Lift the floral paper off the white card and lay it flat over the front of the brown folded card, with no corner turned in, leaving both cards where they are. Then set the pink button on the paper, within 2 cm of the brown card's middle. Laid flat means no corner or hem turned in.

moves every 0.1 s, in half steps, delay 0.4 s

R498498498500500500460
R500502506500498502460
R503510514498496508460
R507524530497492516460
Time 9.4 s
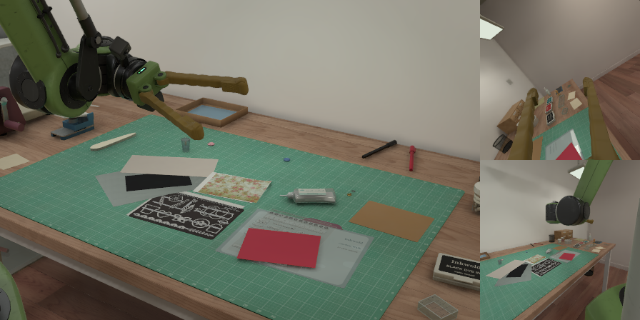C524 R494567452581507442444536425096e400458421

R512536544495488522460
R515548557493484528460
R515554565491482530460
R511554570493480532460
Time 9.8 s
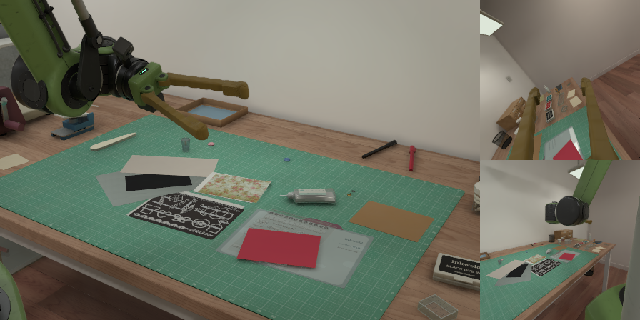C524 R495570455582511445444531423080e400459422

R509554574493478532462
R505554574495476532500
R503554578495476530500
R499552578495476528500
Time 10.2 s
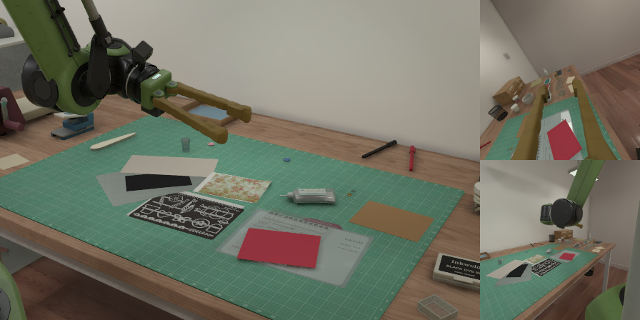C524 R498581468585526454449516415044e404460429

R498554582495474528500
R494552584495472528500
R490550585497472528500
R486548589497472528500
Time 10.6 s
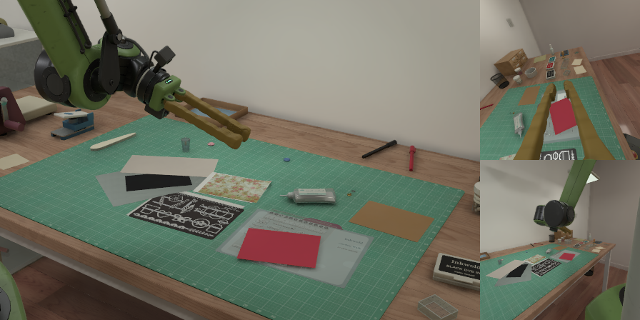C524 R499592485584542466462502408015e406461435

R484548593499470526500
R480546597499470524500
R476544597501468524500
R472542599501468524500
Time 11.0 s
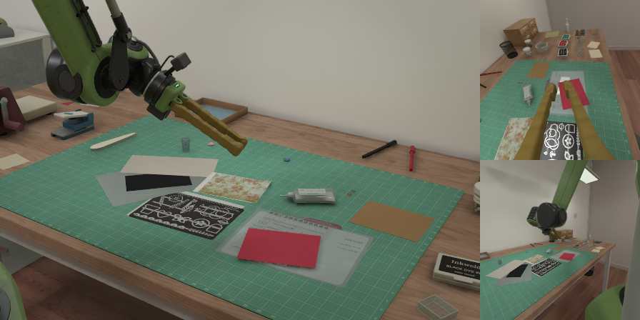C524 R498605506579559482484492402015e408463441

R470540599503468522500
R469538603503468520500
R467536604505468520500
R466534602505468518500
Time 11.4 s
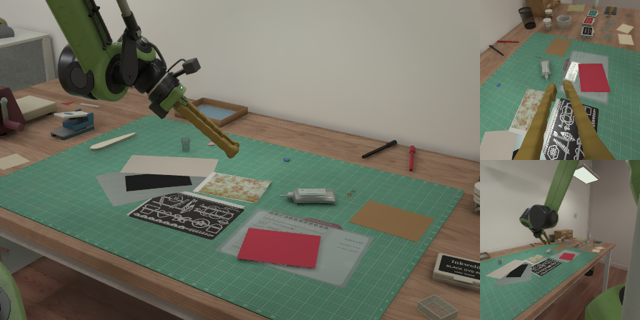C524 R493614526570571498507491401015e410466448

R466534600507470516500
R470534583507474512500
R477536563504480510500
R486534537502488506500
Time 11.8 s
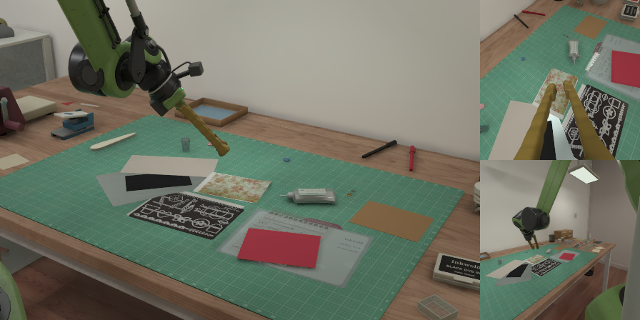C524 R487621545561579513527495404015e412469456

R493528514
R496516500
hold
R498500498
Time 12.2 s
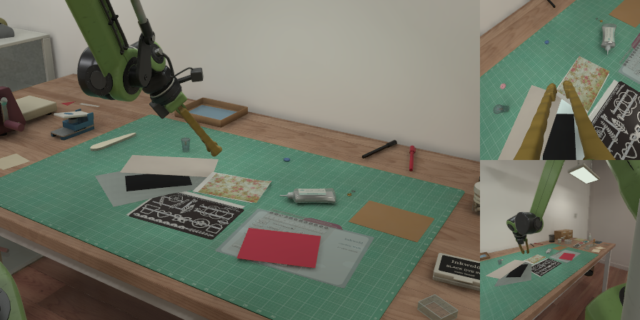C524 R483629559553582523541499409015e415474465

hold
hold
hold
hold
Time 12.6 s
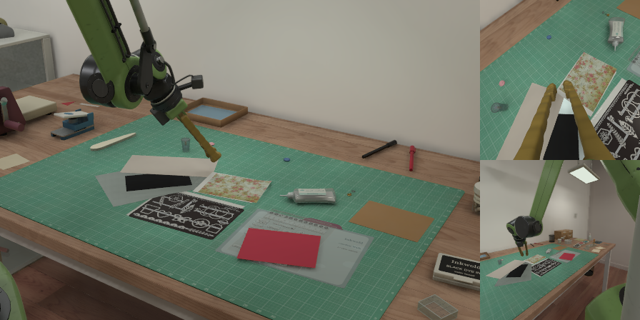C524 R483631560553582523541500409015e415475467

R496496500
hold
hold
hold
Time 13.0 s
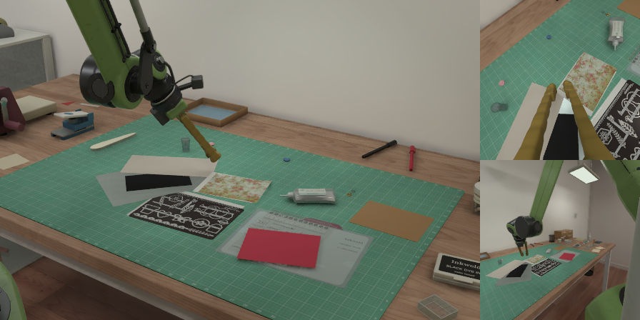C524 R483631560552582523541500409015e415475467

R502506498
R508516500
R514530501502498500500
R516536501
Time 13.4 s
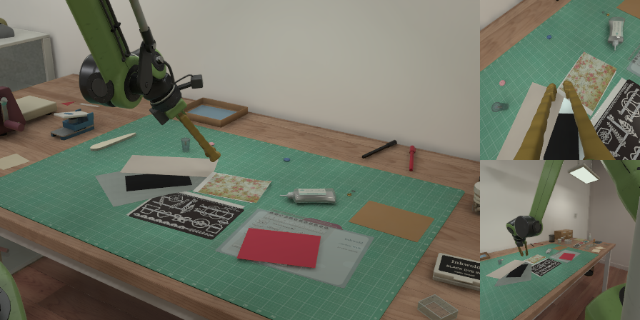C524 R483631560552582523541500409015e415475467

R514530499
R510518500
hold
R500500500
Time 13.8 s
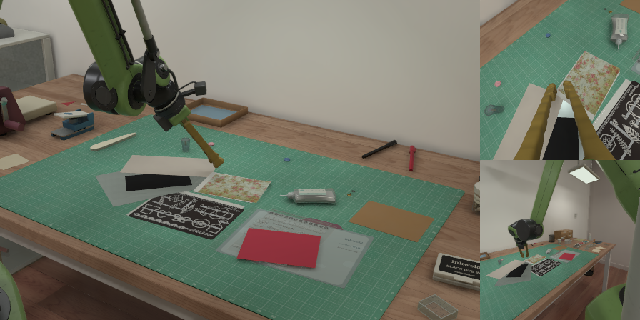C524 R485637560552582525542500409015e418478471

hold
hold
R498498498
R498502498
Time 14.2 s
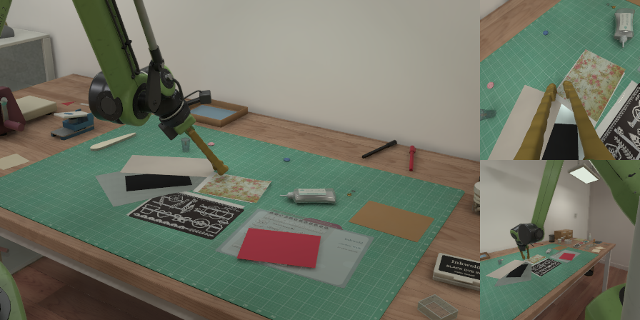C524 R487639560552582525542500409015e420480473

R498508500
R498510502498500500500
R496510500
R496510498
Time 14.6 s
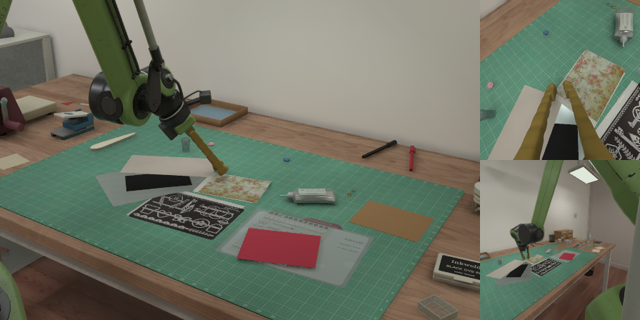C524 R487640560552582524542500409015e420480473

R498498498
hold
R500498500
hold
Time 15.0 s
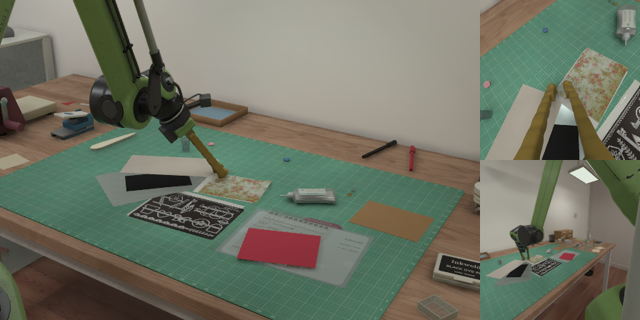C524 R487642560552582524542500409016e421481475

hold
hold
hold
hold
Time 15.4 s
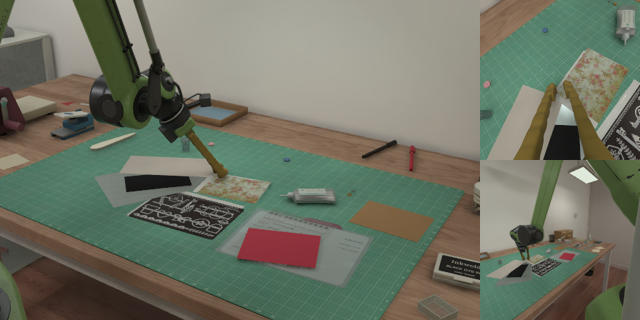C524 R487641560552582524542500409015e420481475

hold
R498500500
hold
hold
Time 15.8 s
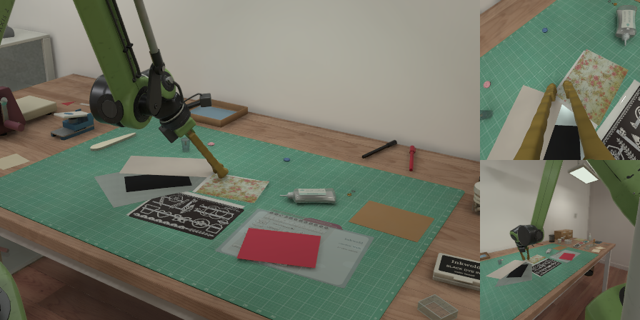C524 R487641560552582524542500409015e420481475

R498500498
R498500496500500500491
R502500492
R504500490
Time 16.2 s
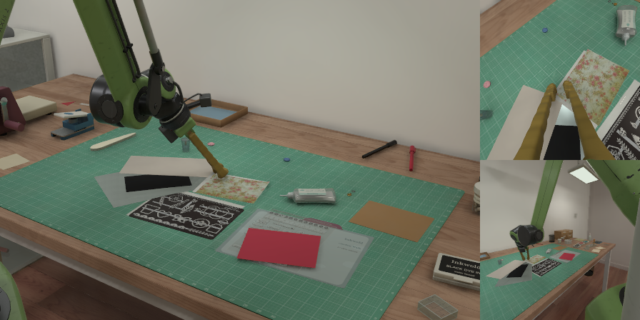C524 R487641560552582524542500409015e420481475

hold
hold
hold
hold
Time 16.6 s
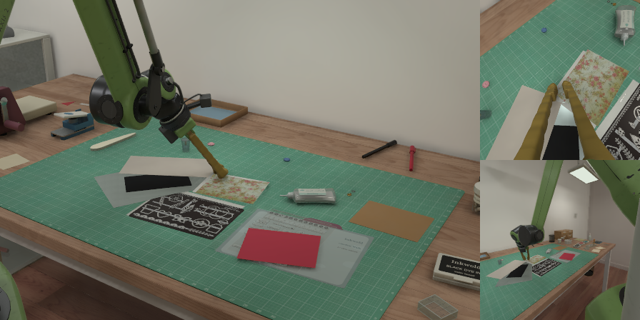C524 R487641559552582524542500409003e421481474

hold
hold
hold
hold
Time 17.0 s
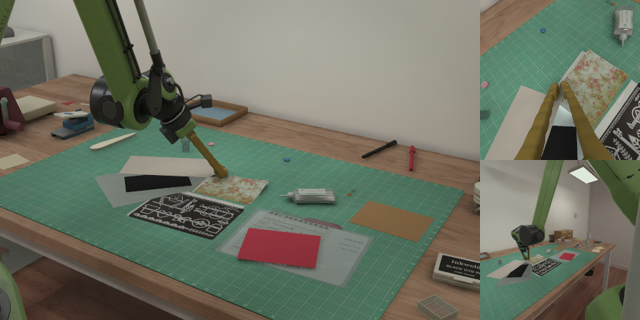C524 R487642559552582524542500409003e421481474

R500492498
R502484498
R504470494
R508458492
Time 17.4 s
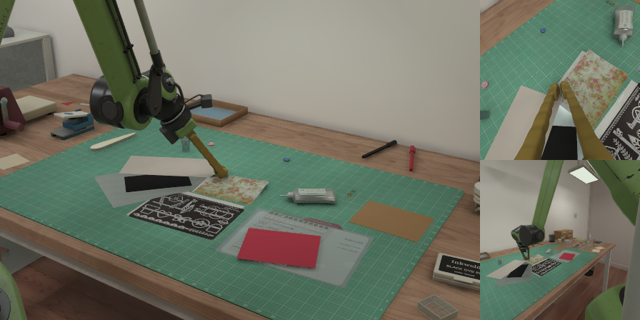C524 R487642559552582524542500409003e421481474

R513444485
R517440483502500500500
R523438479
R525440477
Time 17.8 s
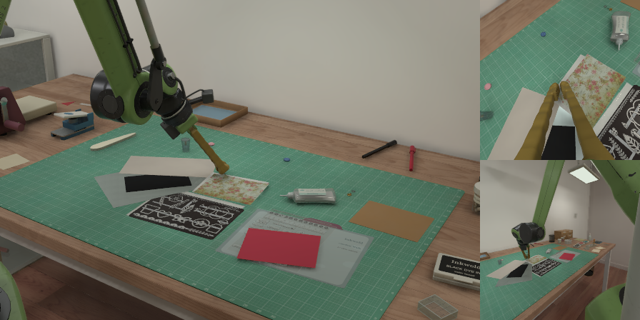C524 R489636558552582524542499409002e420478469

R527446479
R527452481
R521462485
R517468487
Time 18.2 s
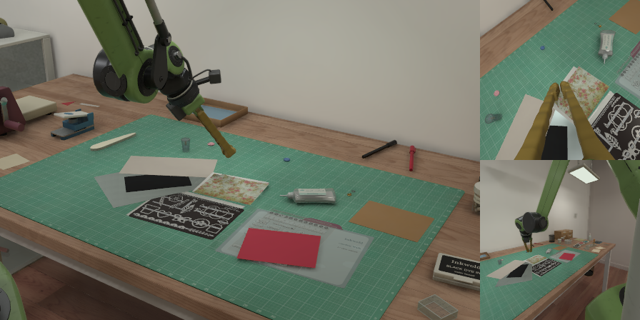C524 R494623553551582524542500409002e417471458

R512478489
R506486494
hold
hold
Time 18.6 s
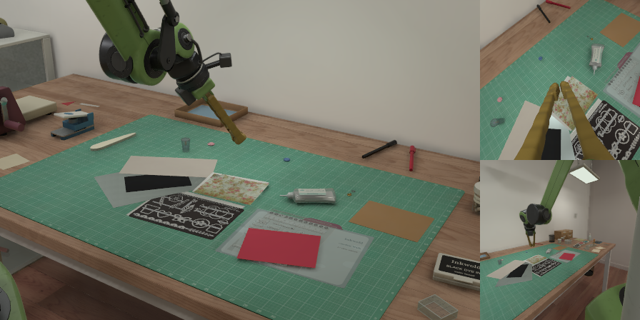C524 R499615550552582524542500409002e416467450

hold
R490504504500502500513
R480516511
R463534520500504500500
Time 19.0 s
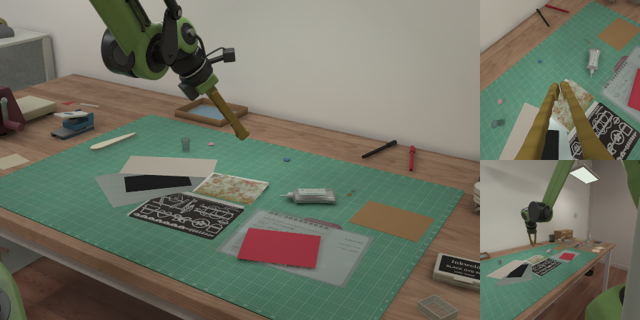C524 R499614549552582524542500409002e415467448

R449548526500506500500
R443558533500506500500
R447566530498506500500
R463566520498506500500
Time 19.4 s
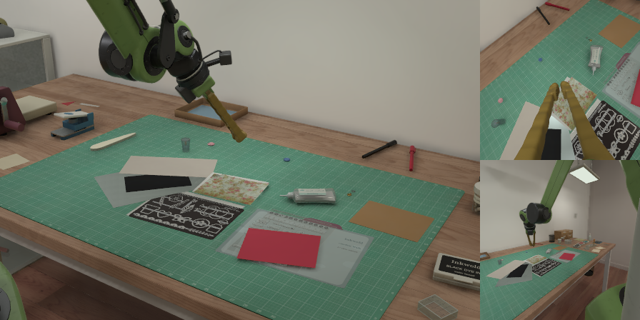C524 R496618552552582523540500409010e416468453

R480558511
R492542502500504502500
R496526500
R498510498
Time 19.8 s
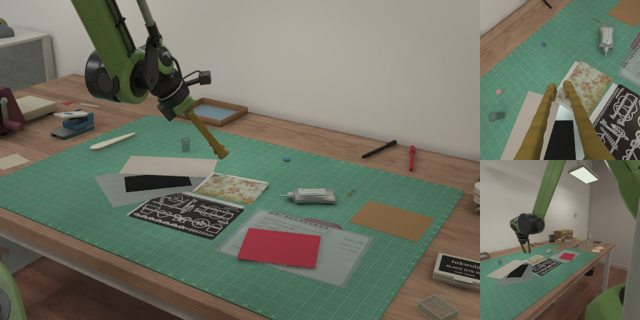C524 R486632558554582521536500407015e416475467

hold
R498498498
R498498500
hold
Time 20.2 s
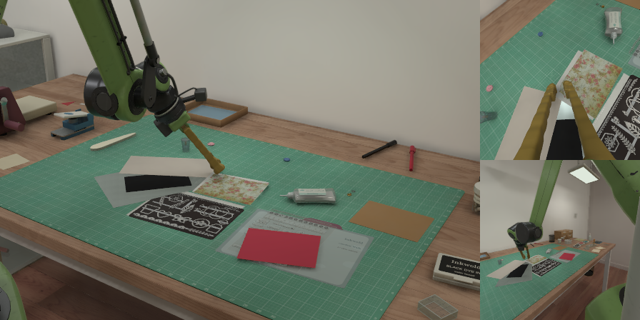C524 R485638558554582520535500406015e418479473

R498502500
R498508502
R498510502
R498510500
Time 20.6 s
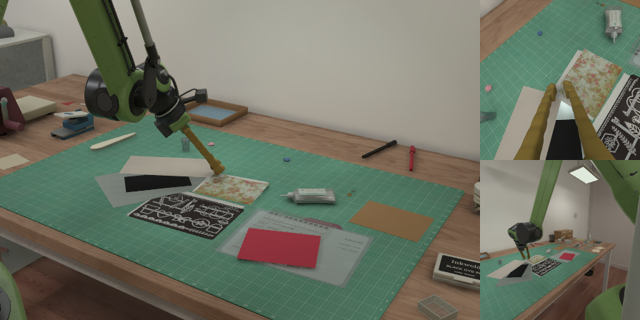C524 R485638558554582520535500406015e418479473

R498510500
R498510500
R498508500
R498498500
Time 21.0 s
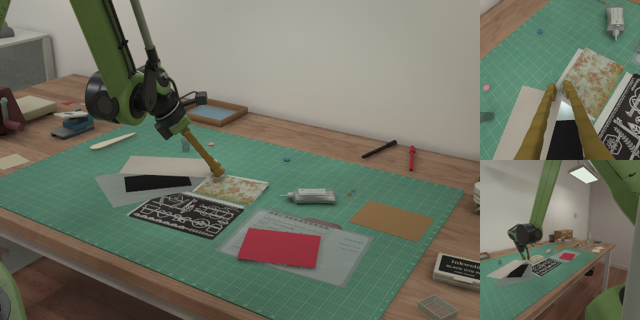C524 R485641558554582520535500406015e419481474

hold
hold
hold
hold
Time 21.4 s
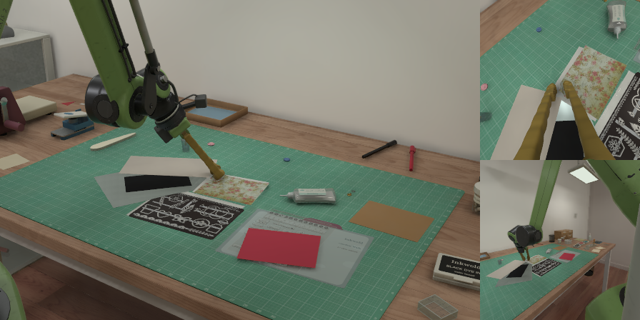C524 R485641558554582520535500406015e419481475

hold
hold
hold
hold
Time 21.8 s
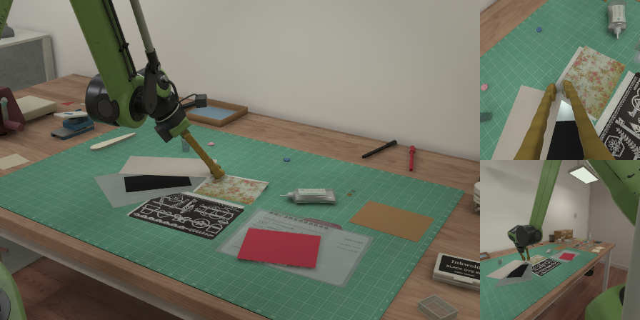C524 R485641558554582520535500406015e419481475

R502500492500500498491
R503500488
hold
R500500496
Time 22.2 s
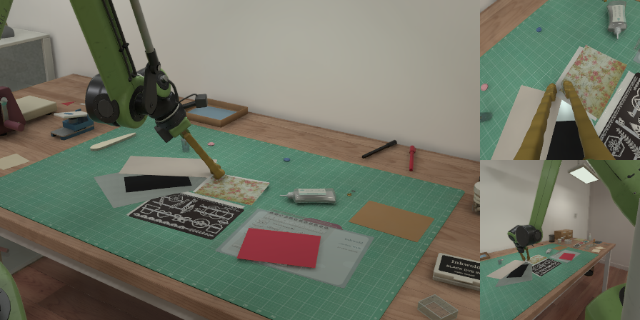C524 R485641558554582520535500406015e419481475

hold
hold
hold
hold
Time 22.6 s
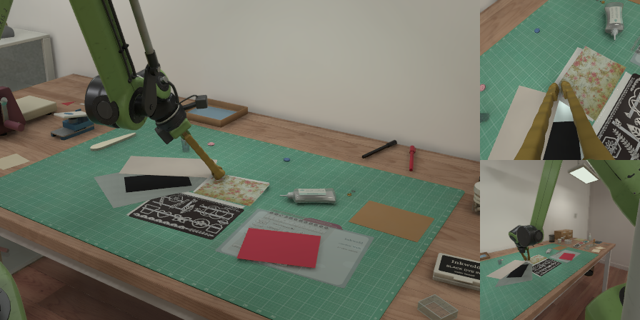C524 R486642557554582520535499406004e419481475

hold
hold
hold
hold
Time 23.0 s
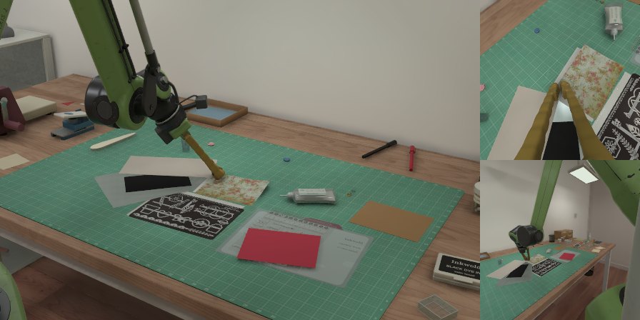C524 R486642557554582520535499406003e419481475

hold
R498494500
R500488498
R502480498
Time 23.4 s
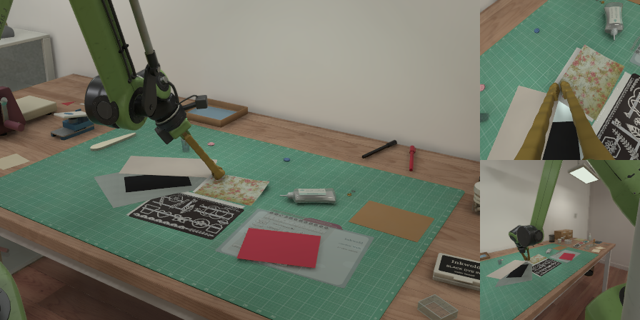C524 R486642557554582520535499406003e419481475

R502476498
R502478498
R502486498
R500492500
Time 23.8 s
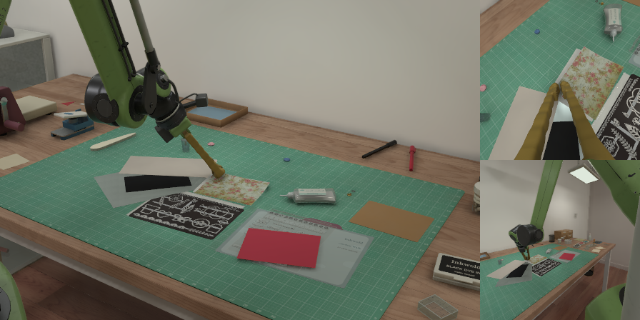C524 R486639557554582520535499406003e419480473

R498496500
hold
hold
hold
